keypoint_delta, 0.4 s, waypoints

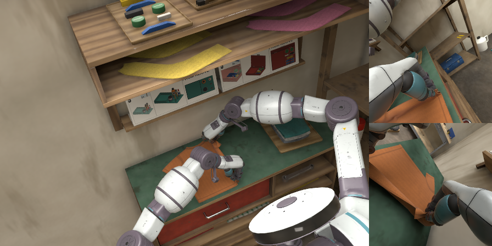R -30 1249 1267, -8 90 42, -93 8 -36, 0, tips 21 46 154, 31 63 155, 6 61 153. L 60 1295 1057, 9 99 13, -91 13 -38, 0, tips 21 -48 154, 30 -64 155, 6 -60 154. Base. Camera 2185, -9 66 75, 99 14 0

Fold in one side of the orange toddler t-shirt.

R489502495505498503506500502t505538483i497475488m501491495 L494501498508500503507499503t505462482i498527488m501509495 B500500500
